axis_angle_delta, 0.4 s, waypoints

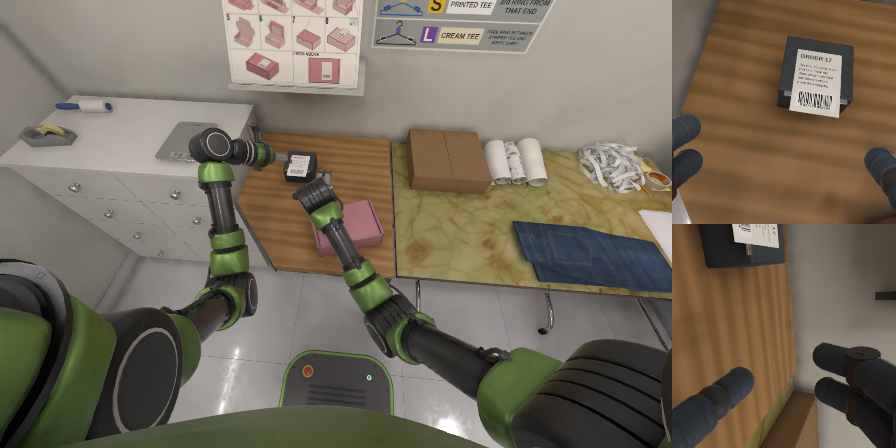R 671 93 905, 93 0 -37, 37 1 93, 35, tips 0 -27 145, 12 26 147, -12 26 146. L 679 266 982, 64 4 -76, 6 -100 0, 99, tips 0 59 146, 12 -58 147, -12 -57 147. Base. Camera 104 7 1532, 54 5 -84, 9 -100 0

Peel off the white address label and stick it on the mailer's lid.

right position: 0.0 -0.1 0.0; rotation: 0.98 -0.20 0.00 0.2; gripper: 3.6; thumb: 0.0 0.0 0.0; index: 0.0 0.0 0.0; middle: 0.0 0.1 0.0
left position: 0.0 -0.1 0.0; rotation: 0.98 -0.18 0.00 0.2; gripper: 9.9; thumb: 0.0 -0.1 0.0; index: 0.0 0.0 0.0; middle: 0.0 0.0 0.0
base: 1.4 5.2 0.0
